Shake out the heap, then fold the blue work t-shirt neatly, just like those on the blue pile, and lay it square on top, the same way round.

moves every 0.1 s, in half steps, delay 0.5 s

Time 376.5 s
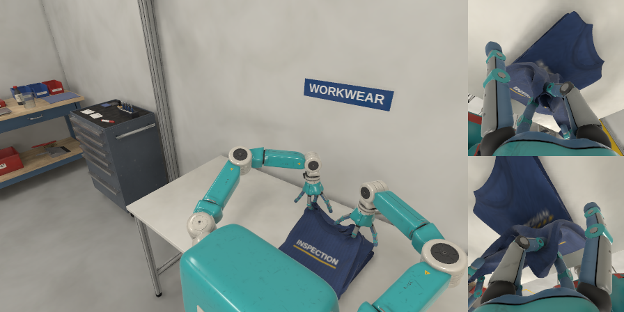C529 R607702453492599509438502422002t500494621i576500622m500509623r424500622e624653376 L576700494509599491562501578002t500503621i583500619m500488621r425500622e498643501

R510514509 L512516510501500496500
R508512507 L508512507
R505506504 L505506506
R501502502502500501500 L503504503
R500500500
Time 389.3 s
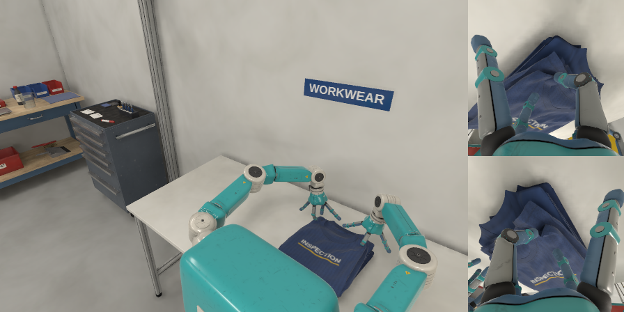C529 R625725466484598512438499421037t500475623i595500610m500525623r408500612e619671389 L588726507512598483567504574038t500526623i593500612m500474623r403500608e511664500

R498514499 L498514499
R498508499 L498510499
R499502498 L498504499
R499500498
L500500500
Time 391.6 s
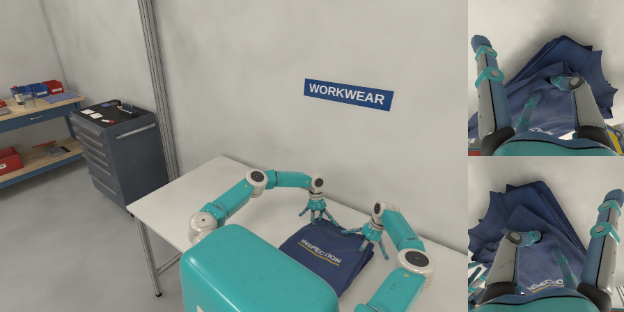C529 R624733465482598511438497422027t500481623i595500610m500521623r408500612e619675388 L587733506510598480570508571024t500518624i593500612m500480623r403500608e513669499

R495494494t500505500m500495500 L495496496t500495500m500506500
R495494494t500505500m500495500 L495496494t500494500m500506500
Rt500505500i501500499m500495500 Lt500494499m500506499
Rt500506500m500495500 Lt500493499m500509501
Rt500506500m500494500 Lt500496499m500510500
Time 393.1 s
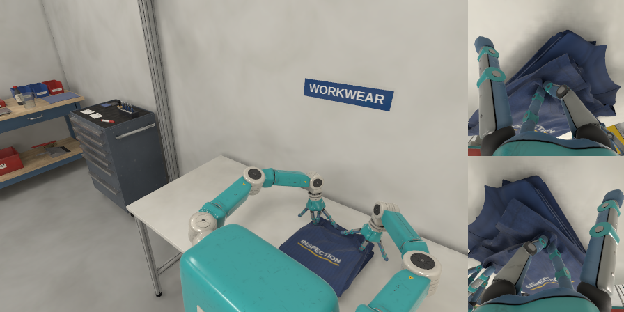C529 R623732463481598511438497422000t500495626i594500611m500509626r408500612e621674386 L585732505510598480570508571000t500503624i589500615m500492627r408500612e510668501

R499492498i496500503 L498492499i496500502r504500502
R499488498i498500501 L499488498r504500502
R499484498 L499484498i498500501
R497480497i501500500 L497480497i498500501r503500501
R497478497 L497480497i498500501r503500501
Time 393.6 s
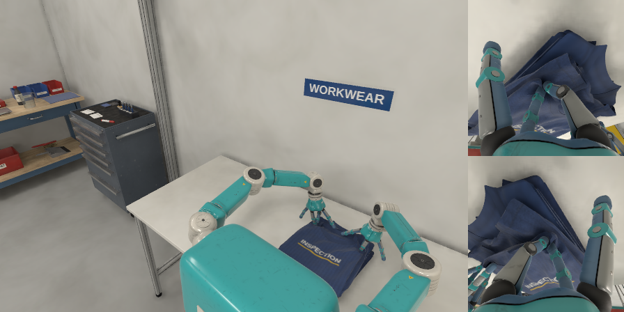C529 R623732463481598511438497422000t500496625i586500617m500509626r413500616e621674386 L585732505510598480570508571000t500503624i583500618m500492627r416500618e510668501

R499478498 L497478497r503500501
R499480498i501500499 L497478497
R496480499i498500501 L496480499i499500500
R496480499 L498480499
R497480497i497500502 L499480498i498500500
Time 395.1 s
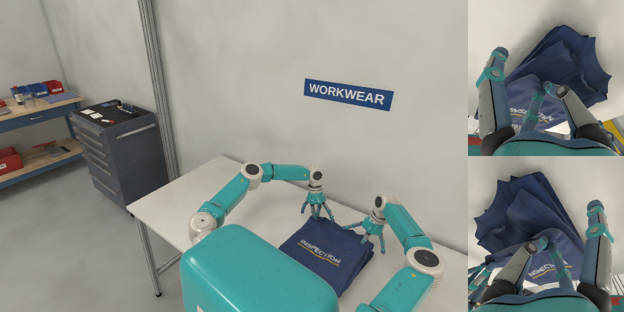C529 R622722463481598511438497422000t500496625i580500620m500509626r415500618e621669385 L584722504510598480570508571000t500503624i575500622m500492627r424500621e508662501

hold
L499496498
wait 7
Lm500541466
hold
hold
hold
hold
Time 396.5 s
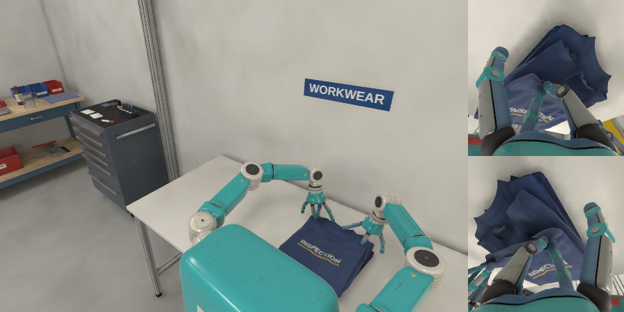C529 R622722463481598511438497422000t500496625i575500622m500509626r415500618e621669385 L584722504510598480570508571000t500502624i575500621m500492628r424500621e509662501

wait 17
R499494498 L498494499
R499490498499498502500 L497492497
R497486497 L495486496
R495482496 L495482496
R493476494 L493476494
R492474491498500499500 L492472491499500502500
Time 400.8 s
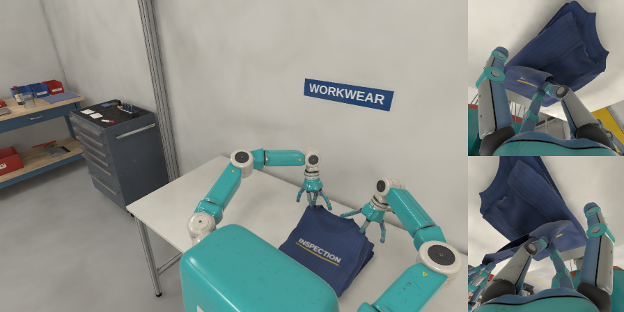C529 R614698455478597508439493421000t500496625i575500622m500509626r415500618e623657378 L576698496507597478569511571000t500501623i575500621m500492628r424500621e500647502

R508498507 L508498509
R503498503 L503496503
R499496502
hold
L498498499
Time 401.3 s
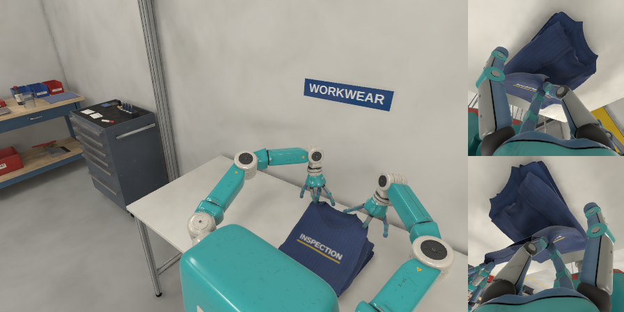C529 R618696459481598510439496421000t500496625i575500622m500509626r415500618e621656382 L581696501510598480569507572000t500501623i575500621m500492628r424500621e504648500

hold
hold
hold
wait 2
L500496500
R502498501 L502496501502500499500
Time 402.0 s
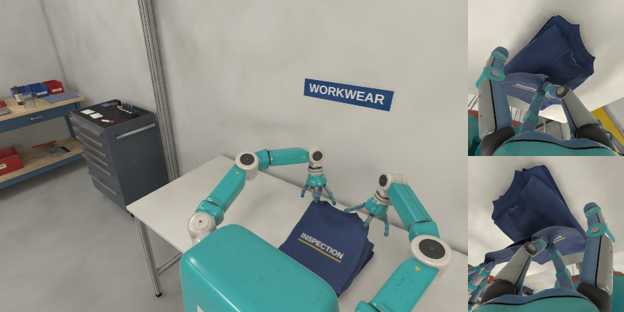C529 R619696460481598511439497421000t500496625i575500622m500509626r415500618e620656383 L582697502511598481569507572000t500501623i575500621m500492628r424500621e505648500

R503498503502502499500 L505498504
R505498504503502497500 L507498506502498499500
R507498504 L508500509503498497500
R507498506503500497500e496492505 L510500509503500497500
R506498508503500497500 L510500509503500497500
R508498507503502497500 L510498509
R508500507503502497500 L510498509503500497500
R508500507503500497500 L510498509503500497500
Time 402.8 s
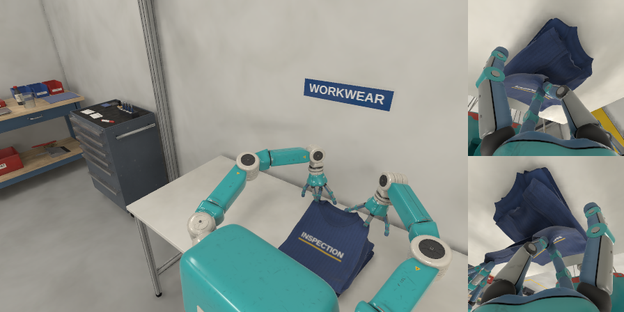C529 R620697461482598512438499422000t500496625i575500622m500509626r415500618e620657383 L583697503511598482569505572000t500501623i575500621m500492628r424500621e506649499

R506500508503500497500 L510498509505500497500
R506500508503500497500 L510500509
R507498506503502497500 L508498509503498497500
R507498504 L506498508
R503498503501500498500 L505498506502500499500
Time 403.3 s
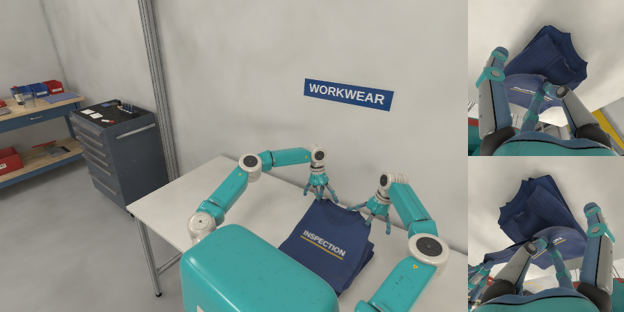C529 R623697463485598515437502422000t500496625i575500622m500509626r415500618e619656384 L586697506514598485569501572000t500501623i575500621m500492628r424500621e508650498

R499498502501500498500
R500496500 L500496500
hold
L498496499
hold
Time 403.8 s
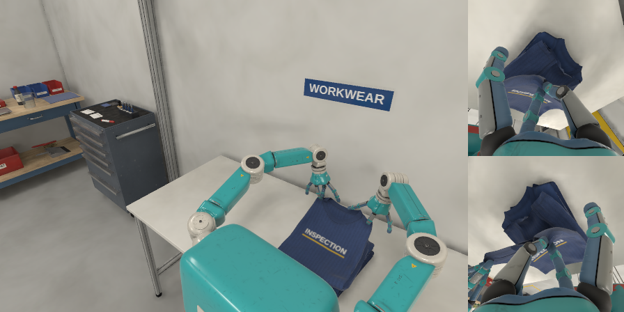C529 R625698465488598517437506423000t500496625i575500622m500509626r415500618e618656385 L589698509516598487568498573000t500501623i575500621m500492628r424500621e510651496

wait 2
R501498498502500499500 L500498500501500498500
R501502498 L504498501
R502506499503500497500 L508500502501500496500
R504508501504498495500 L510504503503500497500
R505512504503500497500 L509510505503500497500
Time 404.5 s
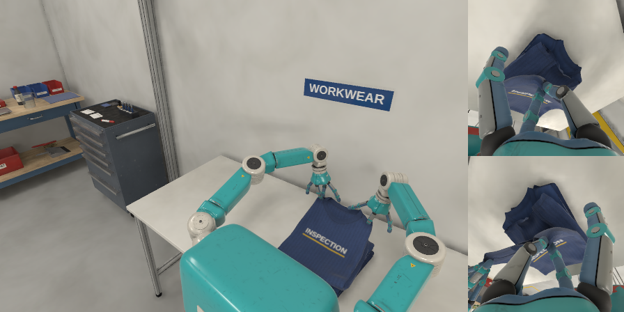C529 R625698466488598517437506423000t500496625i575500622m500509626r415500618e618656386 L589698509516598488569497573000t500501623i575500621m500492628r424500621e511651496

R507516504502500499500 L509514505503500497500
R507520504502500499500 L507518506503500497500
R507520506503500497500 L505520506503500497500
R507520506 L503522503503500497500
R507520506501500496500 L503522503
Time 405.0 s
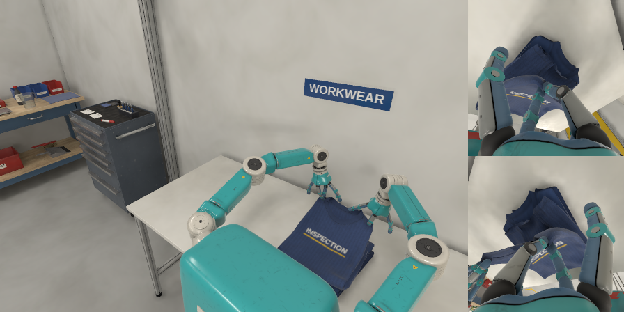C529 R626700466491598520438510423000t500496625i575500622m500509626r415500618e619657384 L591699510519598489568495573000t500501623i575500621m500492628r424500621e512652496

R508520507 L503524503502500499500
R508520507502502499500 L505526504503500497500
R506520508502502499500 L503524503
R506518508503500497500 L503522503503498497500
R508520507 L503522503
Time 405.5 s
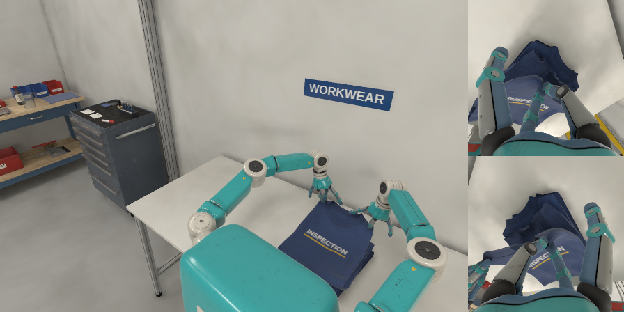C529 R629706468492597522438512423000t500496625i575500622m500509626r415500618e620661385 L593705512522597491568491573000t500501623i575500621m500492628r424500621e512655496

R508520507502500499500 L503522505
R508520509502500499500 L505522504501500498500
R508518507 L505522504503500497500
R507520506501500498500 L503522503
R507520506503500497500 L503522503
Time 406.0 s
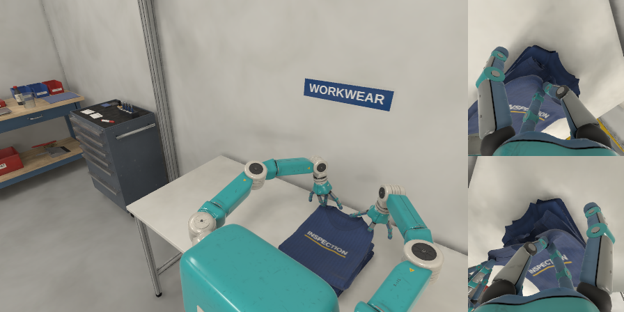C529 R631712470495597524438515423000t500496625i575500622m500509626r415500618e619664387 L595713513524597494567488573000t500501623i575500621m500492628r424500621e512658497

R507520506 L503522503501500498500
R507520506 L503522503502500499500
R504520507502502499500 L503522503503500497500
R505520506503502497500e499508504 L503522503503500497500
R507520504e495504503 L501522502
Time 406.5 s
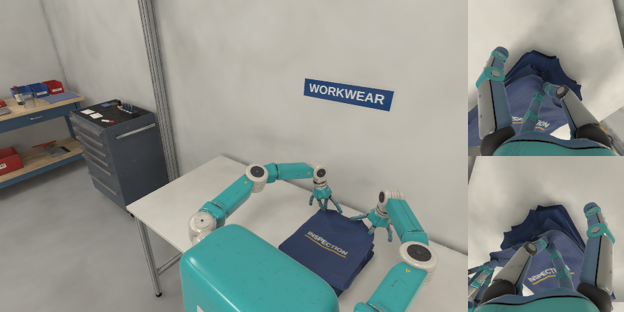C529 R634719473496597525438517424000t500496625i575500622m500509626r415500618e618668389 L596720514525597495567487573000t500501623i575500621m500492628r424500621e513662497

R505518504501500496500e496506507 L502522501502500499500
R503518503e497512503 L502518501
R501514502502500499500 L502514501501500498500
R502508501 L502508501501500498500
R500502500 L500502500
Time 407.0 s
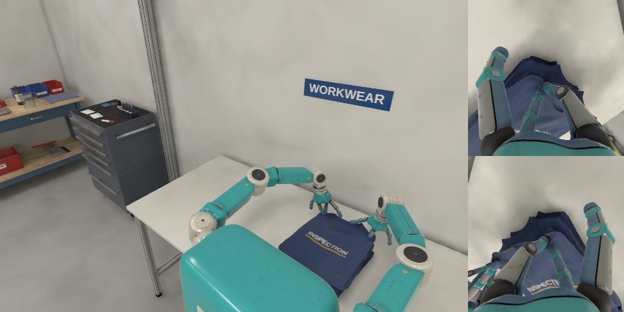C529 R636725474498596527437520424000t500496625i575500622m500509626r415500618e617671390 L598727516527596497567484573000t500501623i575500621m500492628r424500621e514666497

hold
hold
hold
hold
R500496500m500463468 L499496502502500499500t500476482
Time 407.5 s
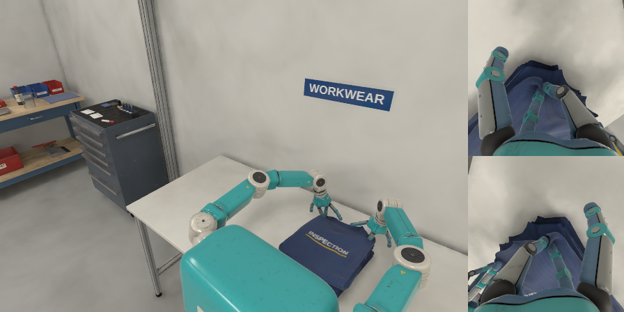C529 R637729475499596528438521425000t500496625i575500622m500509626r415500618e617674391 L598731516528596497567483573000t500501623i575500621m500492628r424500621e515669497

R503496503499500498500t500519485i505500498m500471477r498500498 L501496502t500485488i505500498m500532476r496500498
R503496503t500500494i511500494m500493491r493500495 L503496503t500504496i514500493m500508490r489500494
R503494503t500484498i515500491m500511497 L503496503t500517500i514500492m500488496r485500491
R507494506503502497500t500483500m500516499r493500495 L507496506502498499500t500519501i514500490m500481498r488500492
R507496511506502495500t500481500i509500493m500518501 L508496509505498497500t500521501i510500493m500481498r491500493
R507496511506500495500t500491500i507500495m500509501r497500497 L508496509506500495500t500510500i507500495m500490499r494500496
R508496509506500495500t500497500r497500497 L510494509506500493500t500503500m500498499
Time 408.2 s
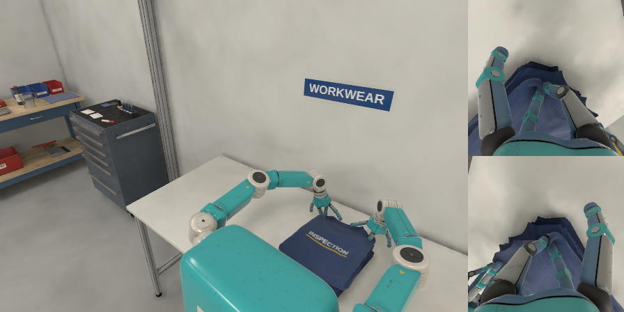C529 R637730476500596528438521425000t500496625i576500621m500509625r415500618e616674392 L599731517528596498566482573000t500501623i576500621m500492628r424500621e515670497

R510494509506502493500i503500498r497500497 L510496509506500493500i501500499m500500501r497500498
R510496509506502493500i501500499r495500496 L510496509506498493500
R508496509504500493500m500499500 L508496509504498493500
R508496509504500495500 L506496508504500495500i502500498
R507494506506502495500 L506496508506500495500
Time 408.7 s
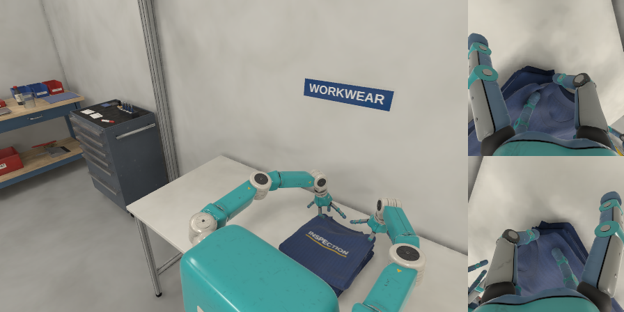C529 R639729478502595530438525426035t500476623i593500611m500524623r408500612e615674393 L601731519530595501566479572035t500525623i595500609m500476622r407500611e516670496

R505496504506502493500i502500498 L507496504506500495500
R505498504506500493500 L505496504506498493500
R505496506506500495500 L503494505506498493500
R503486503 L501486504i502500498
R500474500501500498500 L502474501
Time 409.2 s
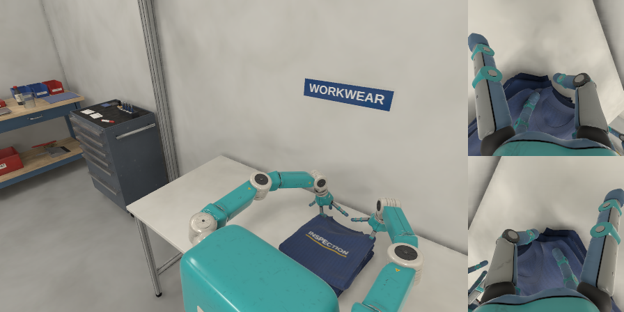C529 R642729481508594534439532427035t500476623i595500610m500524623r405500610e614675394 L603731522535593506564472572035t500524623i595500610m500476623r404500609e517671496

R497462497 L499462496
R493456494 L493456494
R488448490 L488448490
R487446488 L487446488
R490464491 L490464491
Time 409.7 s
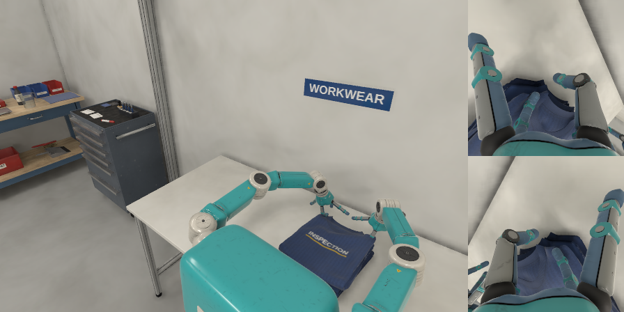C529 R643728483512592538440537429034t500476623i595500610m500524623r404500609e615674393 L605730523539591510562466571035t500524623i595500610m500476623r404500609e516670496

R495486494
hold
hold
R497492495 L495492496
R496486493498500501500 L490486497499500502500
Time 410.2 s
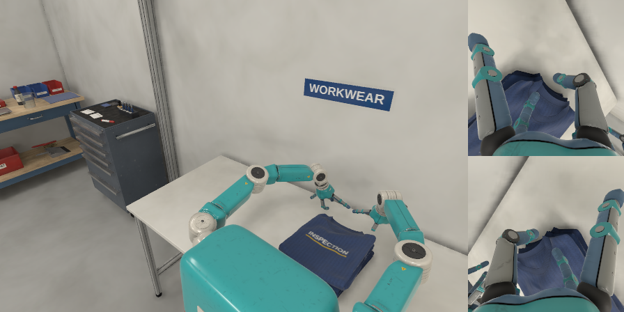C529 R642717481513591538440538429034t500476623i595500610m500524623r404500609e617668390 L604719522539591511562465571035t500524623i595500610m500476623r404500609e513663498

R496476486e504482495 L484476497499498504500
R494470479495500503500e505474483 L476466495497498503500
R492462472495500503500 L471458493496498505500
R488460469493500502500 L465456492496496507500
R490454470493500502500 L467452492496496507500
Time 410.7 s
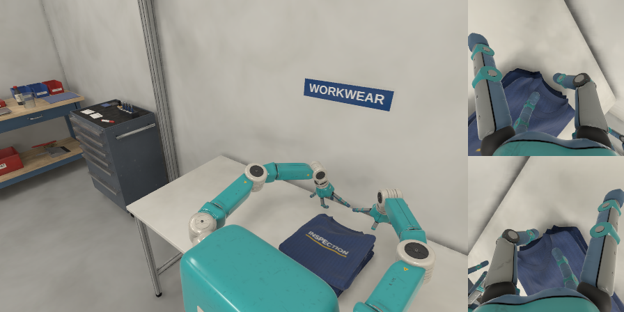C529 R641715480513592538440538429034t500476623i595500610m500524623r404500609e618667389 L603717521539591510562466571035t500524623i595500610m500476623r404500609e512661498

R491456468493500504500 L465452492496496507500
R490456470493498504500 L465452492496496507500
R490456470493500502500 L464454493496496507500e479466502
R490456470493500502500 L467454492496498507500
R490456470494500505500 L465454492496498505500
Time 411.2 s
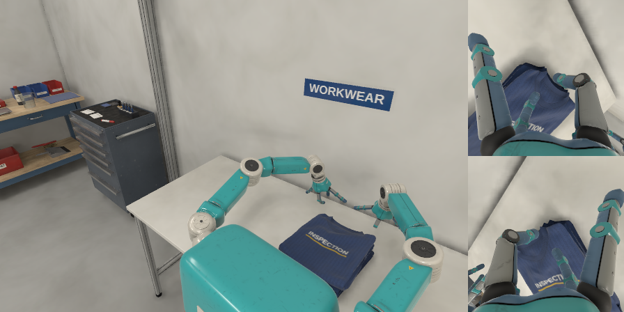C529 R640708476511593535440534428034t500476623i595500610m500524623r404500609e619661386 L598710520535593509562470573035t500524623i595500610m500476623r404500609e507655500

R492462472494500505500 L469458493496496505500
R492466477495500503500 L472462496496496505500
R495474482496500501500 L480472496
R495484488 L489482497499500504500
R497490495
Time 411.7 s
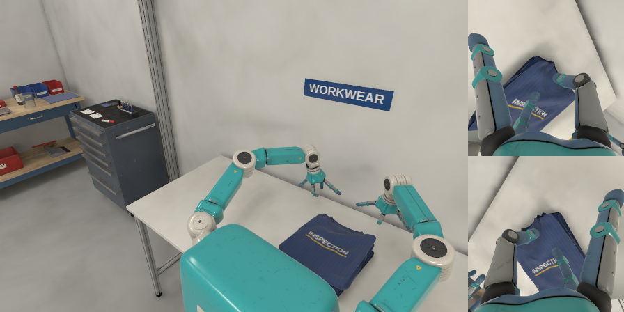C529 R638696467508596528439527426034t500476623i595500610m500524623r404500609e621654381 L587697518528596506561477576035t500524623i595500610m500476623r404500609e501646501

L499496498
hold
hold
R497496495t500496500m500505500 L494496500t500504500m500496500
R499496489t500487500m500513500 L489494501t500513500m500488500
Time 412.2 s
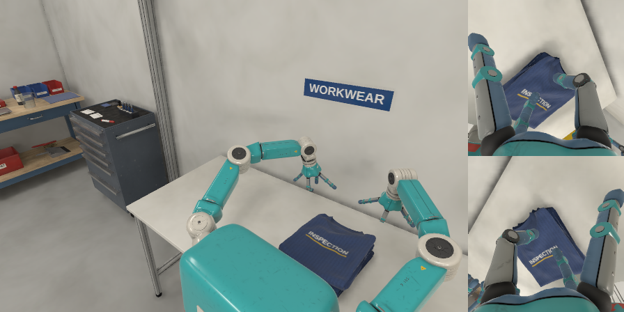C529 R636689462506597524438523425034t500476623i595500610m500524623r404500609e621650378 L581689517524597505560481578035t500524623i595500610m500476623r404500609e497641501

R502494480499500502500t500480500m500521500 L480492502t500520500m500480500
R502492471t500476500m500525500 L472490502498500499500t500525500m500475500
R503490463t500474500m500527500 L463490504t500526500m500472499
R503488457t500473500m500528500 L457490506t500526500m500472499
R502488452499498502500 L453488505498500499500t500518500m500479499
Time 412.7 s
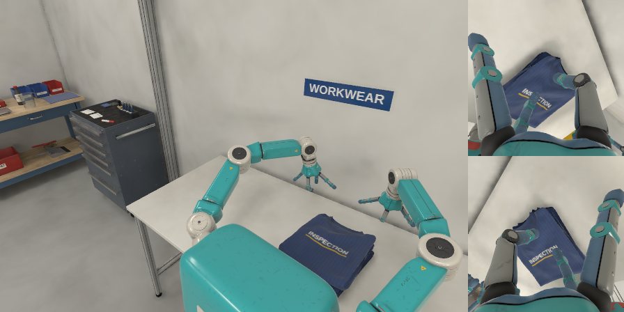C529 R636688461506597524438523425036t500475623i595500610m500524623r404500609e621650378 L581689517524597505560482578036t500525623i595500610m500475623r404500609e497641501

R500490452m500513499e514490452 L453488503t500509500m500487499
R500492452t500495499 L453490503t500505500
R500490452 L451492502t500504499
R498492451499500502500t500499500 L452492500498500499500t500502499
R495494453 L452494498
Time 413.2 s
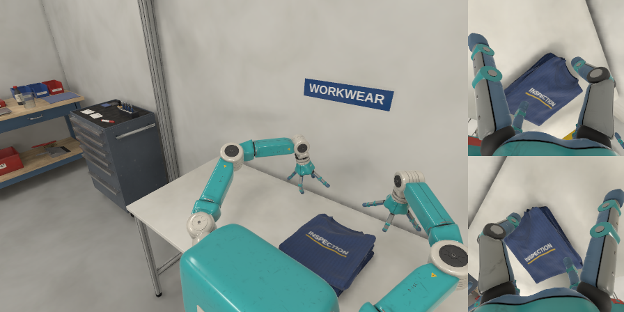C529 R637687453505597524438522425108t500438624i595500610m500560624r404500609e625649370 L573687519524597504560482578108t500561624i595500610m500440624r404500609e489640504

R492496456 L455494497
R492496456499500502500 L456496495498500501500
R491496453 L454496494
R489498455 L454498492
R486498456 L454498492
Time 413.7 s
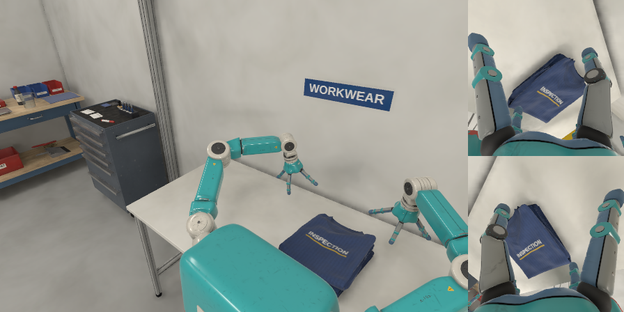C529 R637685441504597524438521424126t500427623i595500610m500573623r404500609e629648357 L560685519525597503560482578126t500573623i595500610m500427623r404500609e476638508

R486498456 L455498491498500499500
R487500454499498502500 L455500489
R487500454e497496455 L455502489e456498495
R485502454499500502500 L453502488
R482502455 L452502486
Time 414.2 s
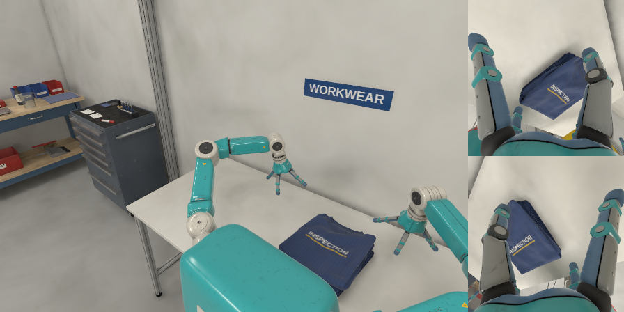C529 R636685430503597524438520424126t500427623i595500610m500573623r404500609e631648345 L549685519524597502560484578126t500573623i595500610m500427623r404500609e463638509

R482504455 L455502484498500499500
R482504455 L455504482
R482504457 L456506480498500501500
R481504459499500502500 L458506481
R481506465 L465504485
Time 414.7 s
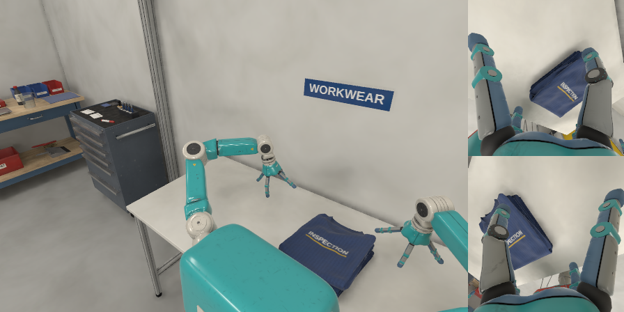C529 R632685417502597524438520424126t500427623i595500610m500573623r404500609e631647333 L536686516525597501560484578126t500573623i595500610m500427623r404500609e451638508

R485506473 L471504487
R489502480 L480502490
R493500488 L487500494
R497498495
hold
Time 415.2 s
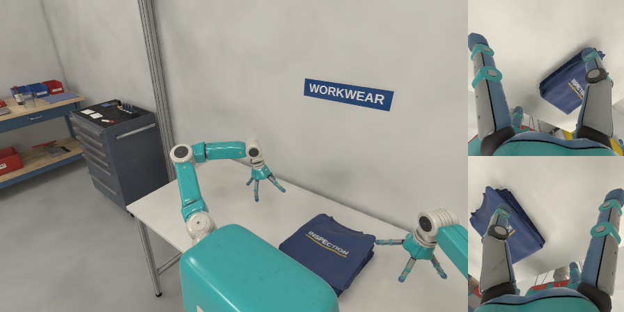C529 R627687405501597524438519424126t500427623i595500609m500573623r404500609e629648321 L524687511525597500560485579126t500573623i595500610m500427623r404500609e439640506

hold
Li501500499r501500500
Li496500504r506500505
Li487500509r514500510
Li481500511r519500512
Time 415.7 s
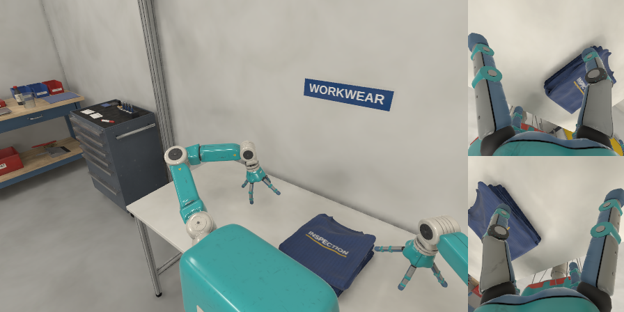C529 R625688401501597524438519424126t500427623i595500609m500573623r404500609e628648317 L520689509524597500560485579126t500573623i595500610m500427623r404500609e435642505

Li483500509r518500509
Lr511500505
hold
hold
hold
Ri500500499r501500501
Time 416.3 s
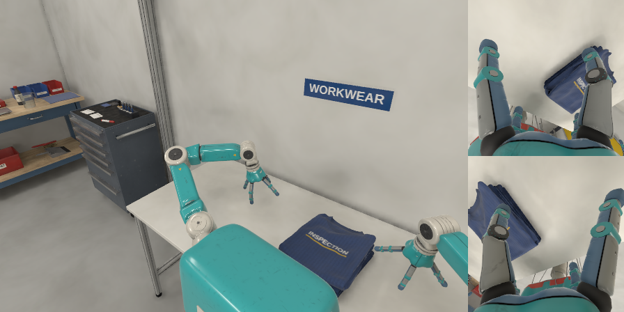C529 R625688401501597524438519424126t500427623i595500609m500573623r404500609e628648317 L520689509524597500560485579126t500573623i583500618m500427623r416500618e435642505

Ri495500504r506500505
Ri487500509r514500510
Ri482500511r520500512
Ri485500508r517500510
Ri492500503r511500505
Ri498500500
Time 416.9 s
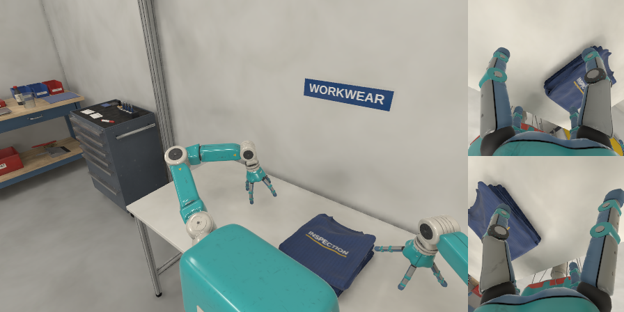C529 R625688401501597524438519424126t500427623i595500610m500573623r404500609e628648317 L520689509524597500560485579126t500573623i573500623m500427623r427500623e435642505

Ri502500498
Ri503500497
R498498499t500501500i503500497m500499500r501500500 L501498496498500499500t500499500i498500500m500501500r501500500
R495498503501502502500 L504498495498498499500
R489498509500506506500 L509500490496496501500i499500500
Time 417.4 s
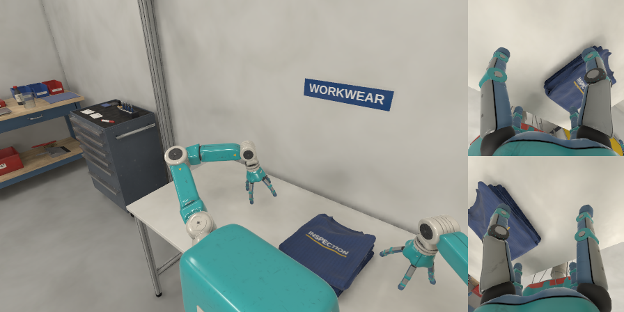C529 R625688401501597524438519424126t500427623i570500626m500573623r426500623e628648317 L520689509524597500560485579126t500573623i573500623m500427623r427500623e435642505

R484498518500510508500 L518502482494494500500
R480500525499514510500 L528506477490490499500
R474502530500518515500e506496529 L533510472487486500500
R472506531499520516500e505494531 L535514469485486500500e536490505
R472510531499522516500 L535516467485486500500
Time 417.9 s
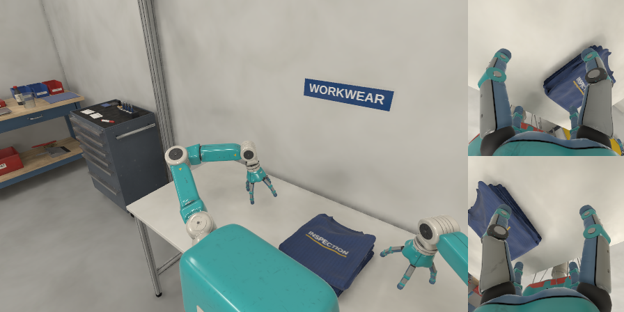C529 R624688401500597524437518425126t500428624i571500624m500572623r429500623e628648317 L520689508525597499559486579126t500572623i571500623m500428623r428500623e435642505

R471512533499522516500 L535516469484484499500
R474514532499522516500 L534520471484484499500
R476518530499522516500 L531522472485484500500
R475520526499522516500 L529522473485484500500
R475522526501522517500 L528524475484484499500
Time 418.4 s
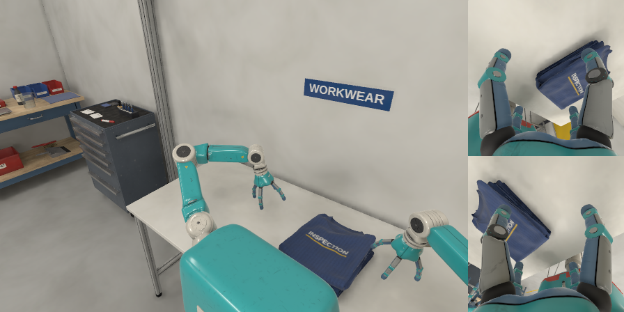C529 R618690409492597524424509436126t500428624i572500623m500572623r429500623e629648324 L529692501525596491550496586126t500572623i572500623m500428623r428500623e442640507

R475524526501522517500 L526526476484484499500
R479526523499522516500 L523528478485484500500
R481526521499522516500 L523528478485484500500
R481528521499520516500 L521528479485486500500
R482530520499520516500e504512514 L518528480485486500500
